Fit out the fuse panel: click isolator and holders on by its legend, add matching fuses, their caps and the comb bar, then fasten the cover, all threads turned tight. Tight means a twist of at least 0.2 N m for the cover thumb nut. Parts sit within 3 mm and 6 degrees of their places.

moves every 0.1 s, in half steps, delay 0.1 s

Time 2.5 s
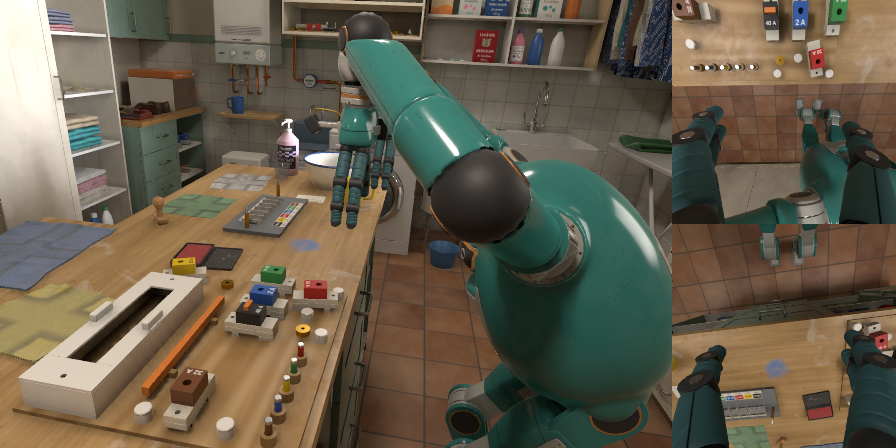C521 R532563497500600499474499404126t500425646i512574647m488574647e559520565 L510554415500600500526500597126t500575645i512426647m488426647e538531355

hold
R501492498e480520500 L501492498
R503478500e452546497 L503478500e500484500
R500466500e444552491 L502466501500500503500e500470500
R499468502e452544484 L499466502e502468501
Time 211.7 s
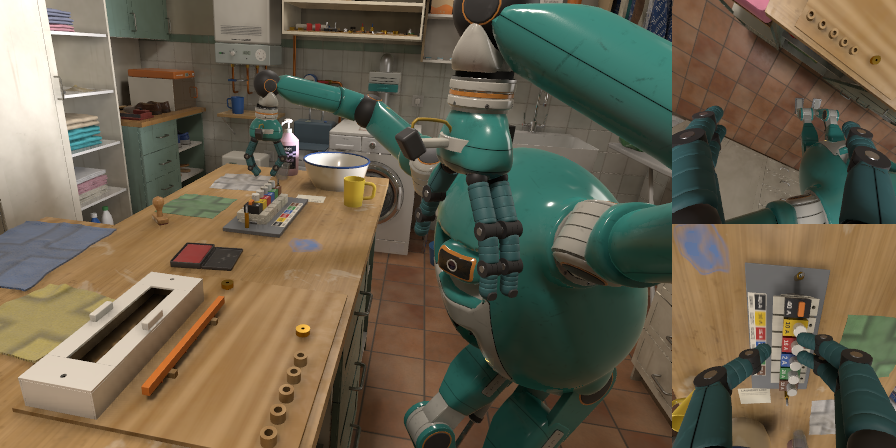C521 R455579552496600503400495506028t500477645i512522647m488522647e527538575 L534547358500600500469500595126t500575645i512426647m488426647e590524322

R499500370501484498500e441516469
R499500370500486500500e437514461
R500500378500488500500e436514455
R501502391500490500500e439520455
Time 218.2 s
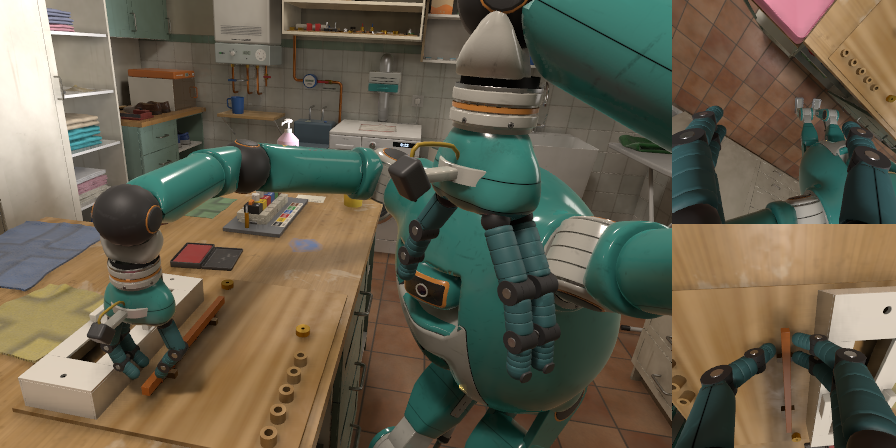C521 R439604377496600509402494518017t500482646i512517647m488517647e462548442 L528547330500600500455500589126t500575645i512426647m488426647e589524304

R496522502500502500500
R500530500
R501528498
R501518498
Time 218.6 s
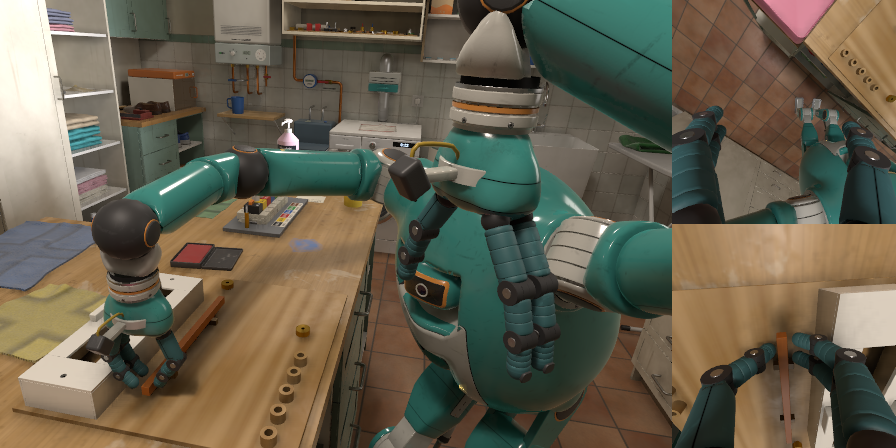C521 R439609377496600509402495519017t500482646i512517647m488517647e461551443 L528547330500600500455500589126t500575645i512426647m488426647e589524304

hold
hold
hold
Rt500505500i500494500m500495500
hold
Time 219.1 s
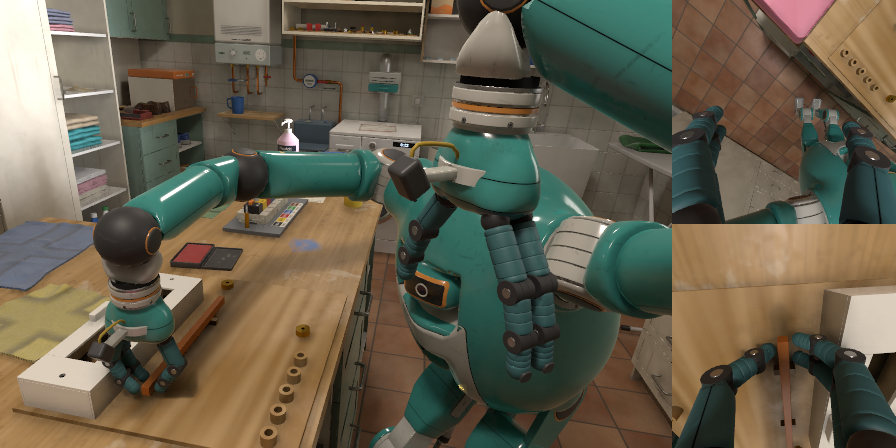C521 R439611377496600509402495519017t500482646i512517647m488517647e461552443 L528547330500600500455500589126t500575645i512426647m488426647e589524304

Rt500505500i500494500m500495500
Rt500503500i500494500m500495500
Rt500505498i500496498m500497499
Rt500514494i500490495m500491496
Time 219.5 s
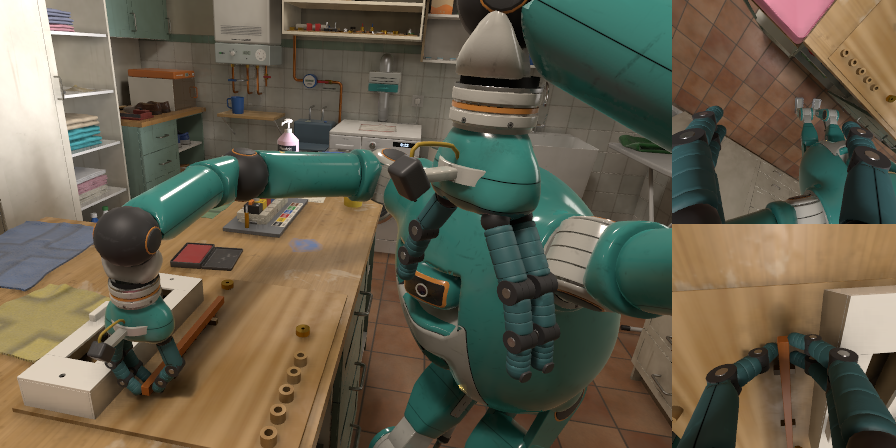C521 R439610377496600509402495519009t500486646i512512648m488512647e461552443 L528547330500600500455500589126t500575645i512426647m488426647e589524304

Rt500522489i500484492m500485493
Rt500523487i500482491m500483491
Rt500523488i500481492m500482492
hold
hold
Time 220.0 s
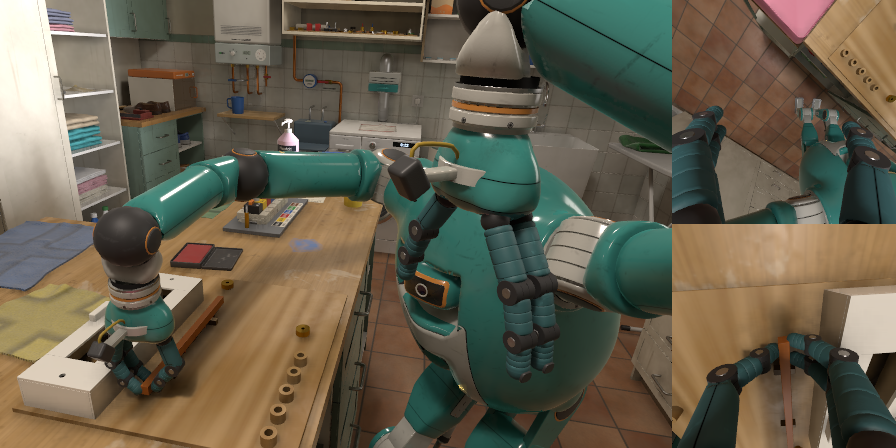C521 R439611377496600509402495519006t500488645i512511647m488511646e461552443 L528547330500600500455500589126t500575645i512426647m488426647e589524304

R500468500i500481491
R499434502
R500400507
R500388517e508440509
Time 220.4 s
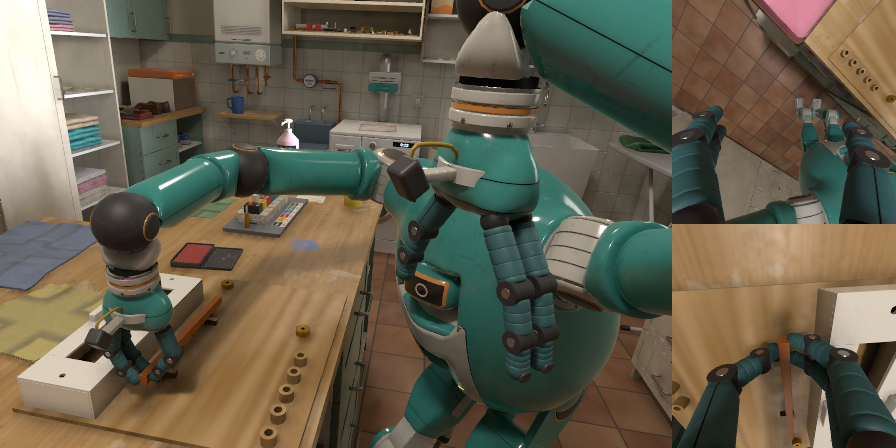C521 R438604377496600509402495519006t500488645i512511647m488512647e462549443 L528547330500600500455500589126t500575645i512426647m488426647e589524304

R498392546e496436539
R499414579503500500500
R497448605
R498476618
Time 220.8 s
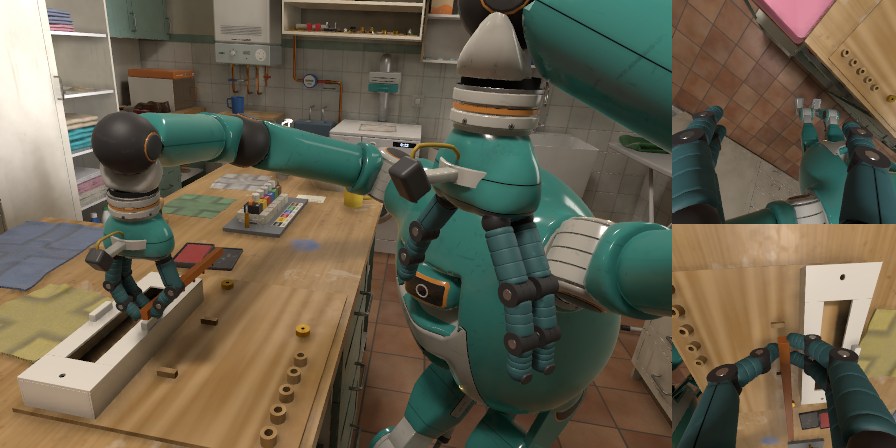C521 R438582387496600509402494519006t500488645i512511647m488512647e460537452 L528548330500600500455499589126t500575645i512426647m488426647e589524304

R499496626
R498500628503500500500e489496623
R498500628e502492623
R499500626
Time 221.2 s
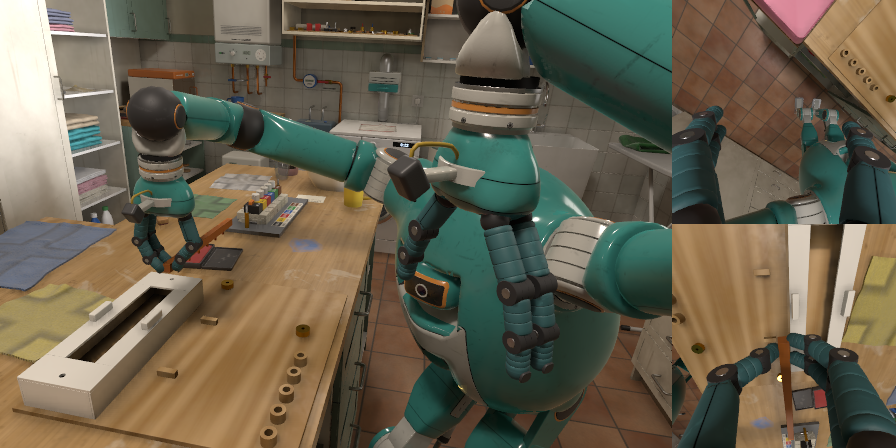C521 R438579413495599509402494519006t500488645i512511647m488512647e455536478 L528547330500600500455499589126t500575645i512426647m488426647e589524304

R499502626504500498500
R498500628
R498500628
R499500626
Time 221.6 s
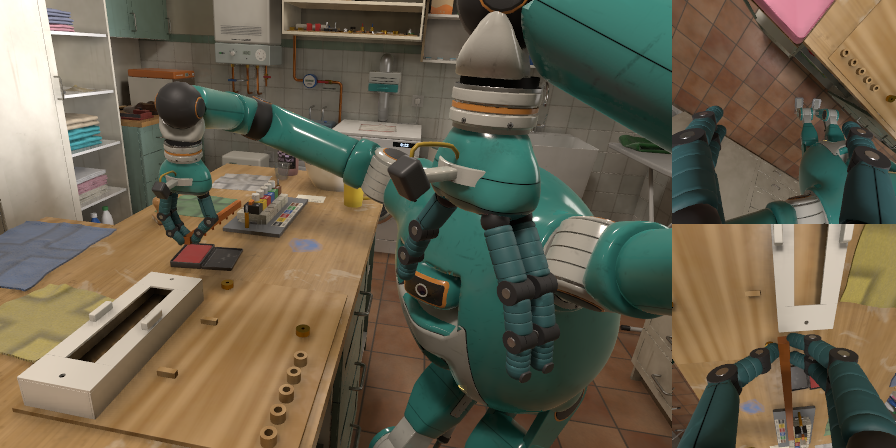C521 R438579440496599510402494519006t500488645i512511647m488512647e459536504 L528548330500600500455499589126t500575645i512426647m488426647e589524304

R499498626503500500500
R499498626
R499500626504500498500
R499500626
